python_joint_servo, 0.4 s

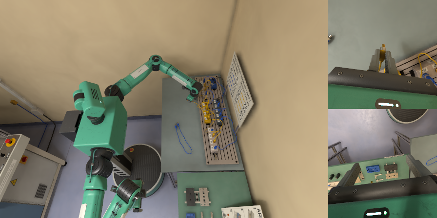R joints 97 91 -62 139 118 -112 54, 298 -386 373, 0 0 -100, 0 100 0, 110. L joints 92 47 -107 85 93 -91 2, 609 365 127, -23 17 -96, 58 81 1, 14. Torso joints 710. Base. Camera 527 -484 1298, -10 55 -83, 99 0 -12
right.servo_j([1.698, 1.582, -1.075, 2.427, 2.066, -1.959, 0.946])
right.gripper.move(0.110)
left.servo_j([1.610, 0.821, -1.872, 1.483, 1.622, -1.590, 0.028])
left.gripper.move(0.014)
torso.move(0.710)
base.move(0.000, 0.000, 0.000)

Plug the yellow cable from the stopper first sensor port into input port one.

left.servo_j([1.616, 0.896, -1.817, 1.587, 1.592, -1.374, 0.204])
left.gripper.move(0.000)
